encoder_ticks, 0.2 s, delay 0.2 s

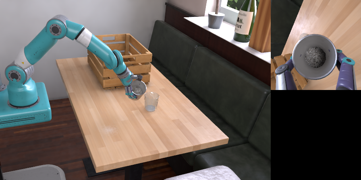R joints 26 35 91 34 36 71, 576 -164 923, 58 11 -80, -60 -61 -52, 68, tips 0 -44 122, 10 38 123, -10 39 123. Torso joints 495. Camera 76 -1326 1600, 34 81 -47, 93 -36 6
2347,2443,3084,2437,2460,2856,68,0,-44,122,10,38,123,-10,39,123,495

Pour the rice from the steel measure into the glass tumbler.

2265,2548,2920,2435,2531,3014,53,0,-16,118,10,13,119,-10,16,120,495
